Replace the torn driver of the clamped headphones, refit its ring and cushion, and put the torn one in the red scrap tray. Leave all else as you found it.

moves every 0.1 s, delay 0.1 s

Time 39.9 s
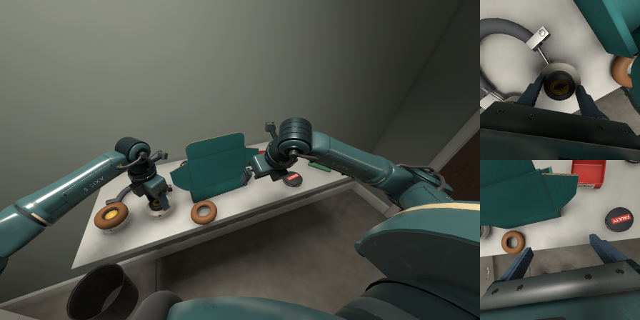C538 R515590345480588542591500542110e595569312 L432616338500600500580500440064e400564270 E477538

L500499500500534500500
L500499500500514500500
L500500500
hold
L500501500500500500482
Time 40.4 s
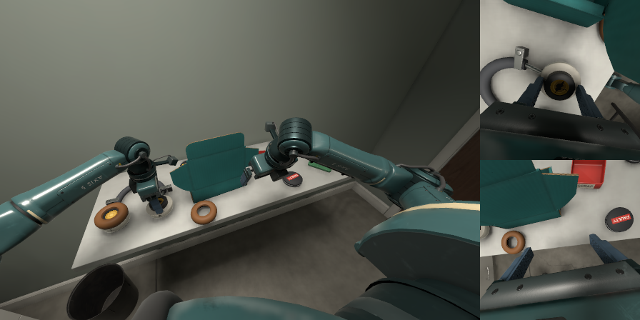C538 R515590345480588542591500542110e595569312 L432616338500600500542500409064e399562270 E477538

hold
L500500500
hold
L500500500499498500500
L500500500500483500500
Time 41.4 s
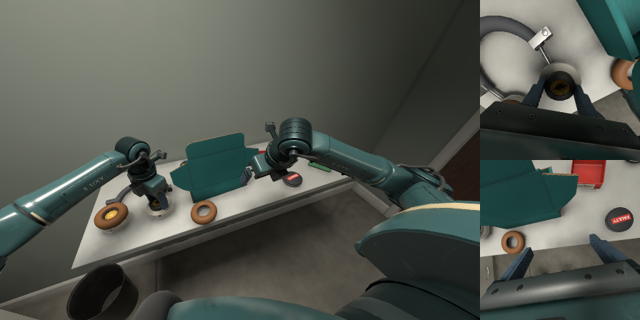C538 R515590345480588542591500542110e595569312 L432616338499600500591501459055e400564270 E477538

L500500499500449498500
L500500499500449498500
L500500499500449498500
L500500499501449498500
L500500499501450498500
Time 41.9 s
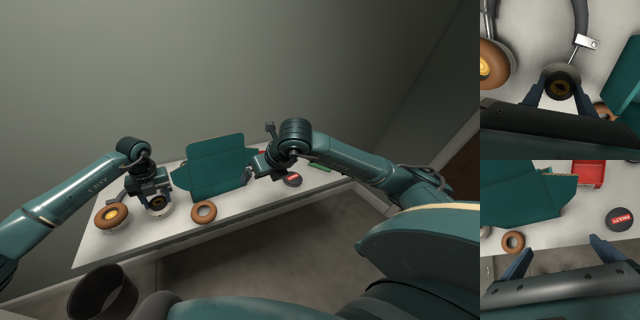C538 R515590345480588542591500542110e595569312 L432616338499600499587501549055e401568270 E477538

L500500499501450498500
L500500499501449498500
L500500499502449498500
L500500499502449498500e504513496
L500500499502449498500
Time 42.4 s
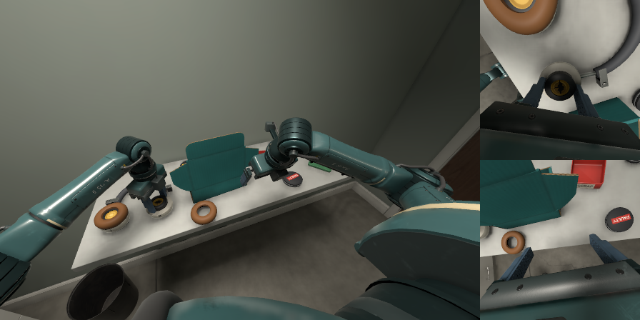C538 R515590345480588542591500542110e595569312 L432616338499600499504501600055e404572270 E477538

L500500499502449499500
L500500499502450500500
L500500499502466500500
L500500499502486501500
L500500499501497501500
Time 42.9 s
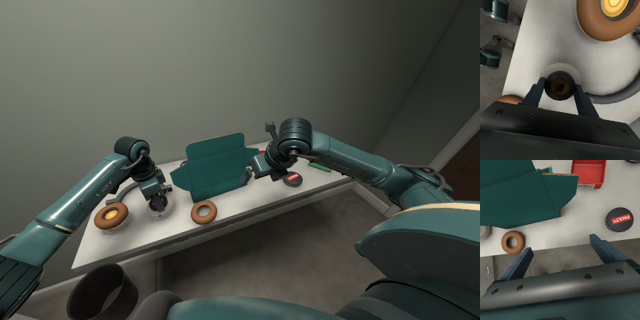C538 R515590345480588542591500542110e595569312 L432616338501600499441501581055e407576269 E477538

hold
hold
L500500500500500500500
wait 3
L500500500500500500510
L500500500500500500509
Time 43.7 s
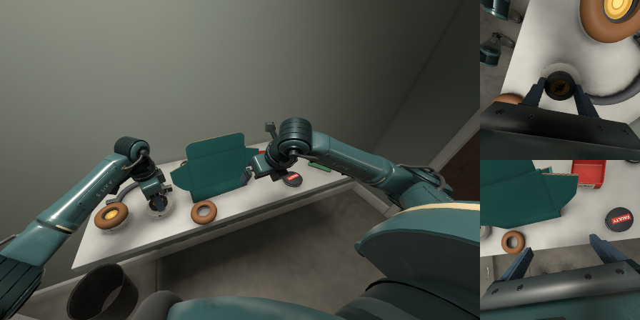C538 R515590345480588542591500542110e595569312 L432616338501600499440501580058e407576270 E477538

hold
hold
L500500500500501500500
L500500500501514501500
L500500499501534501500
L500500499501546501500
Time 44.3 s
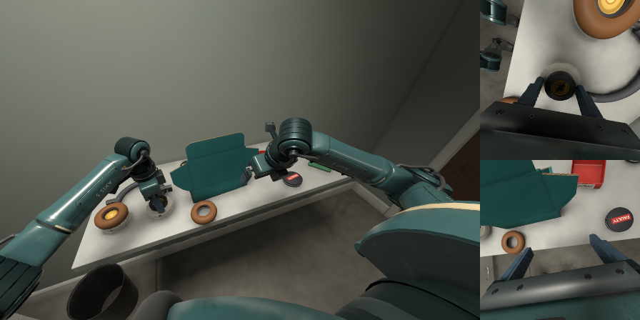C538 R515590345480588542591500542110e595569312 L432616338500600500452500588064e406576269 E477538

L500500500500550501500
L500500501500551501500
L499499501500551500500
L500500500500551500500
L500500500500550500500
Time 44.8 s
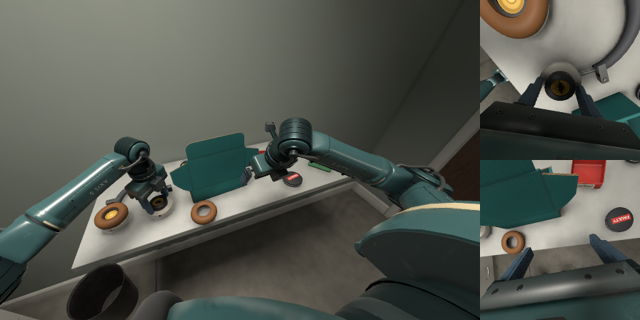C538 R515590345480588542591500542110e595569312 L432616338500600500540500591064e403571270 E477538

L500500499500550501500
L500499500500551501500
L500500500499551501500
L500500501500551501500
L500500500500550500500e498497500
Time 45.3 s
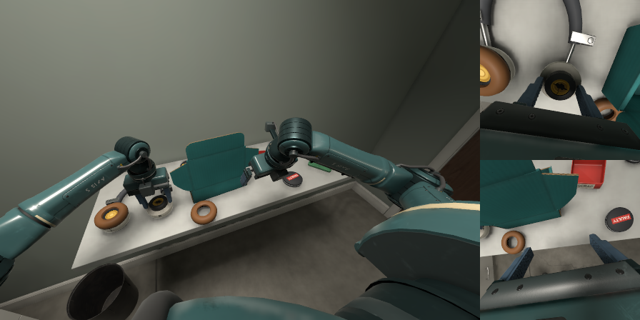C538 R515590345480588542591500542110e595569312 L432616338500600500599500513064e400566270 E477538

L500500500500550500500
L500500500500551501500
L500499500500551501500
L500500500499551501500
L499500500500550501500
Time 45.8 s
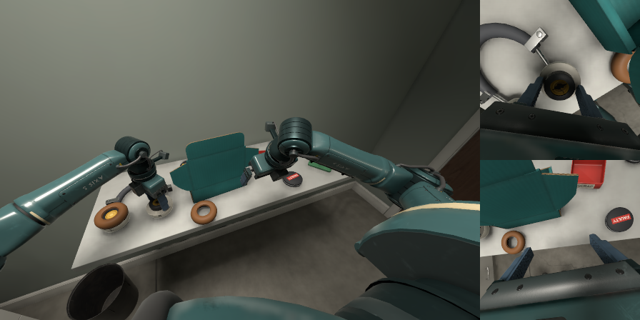C538 R515590345480588542591500542110e595569312 L432616338500600500570500429064e399563271 E477538

L500500500500537500500
L500500500500518500500
hold
hold
L500500500500500500482
